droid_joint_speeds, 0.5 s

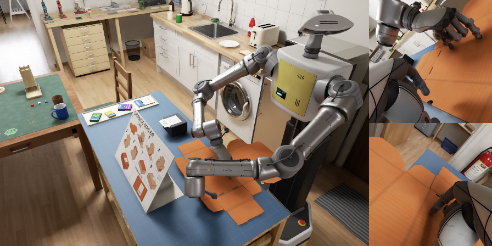R joints 47 35 -63 93 -101 53 143, 479 16 17, 0 1 -100, -1 100 1, 54, tips 11 2 133, 17 98 136, 7 47 78, -11 44 69. L joints 63 25 -52 51 113 -84 -104, 682 60 56, 3 -29 -96, 62 76 -21, 26, tips 15 -21 122, 17 -80 123, 7 -47 81, -11 -44 71. Torso joints 803. Base. Camera 1076 748 992, -37 -72 -59, -89 46 -1

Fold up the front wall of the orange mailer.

[0.00, 0.00, 0.00, 0.00, 0.00, 0.00, 0.00, 0.50, 0.000, 0.000, 0.000, 0.000, 0.000, 0.000, 0.000, 0.000, 0.000, 0.000, 0.000, 0.000, 0.01, -0.06, 0.00, -0.13, -0.03, -0.03, -0.09, 0.75, 0.000, 0.000, 0.000, 0.000, 0.000, 0.000, 0.000, 0.000, 0.000, 0.000, 0.000, 0.000, 0.000, 0.000, 0.000, 0.000]
